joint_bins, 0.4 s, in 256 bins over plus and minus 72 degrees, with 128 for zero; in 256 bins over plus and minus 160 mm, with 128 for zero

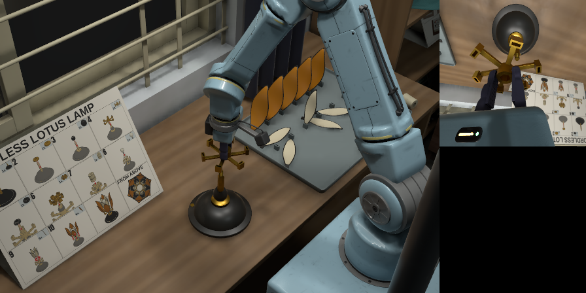R joints 12 31 21 126 -32 32 -6, 461 36 205, 0 0 -100, -45 89 0, 25. Torso joints 533. Base. Camera -205 781 1139, 50 -54 -67, -73 -69 2

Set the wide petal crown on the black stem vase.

119 132 126 125 127 126 134 0 128 128 128 128
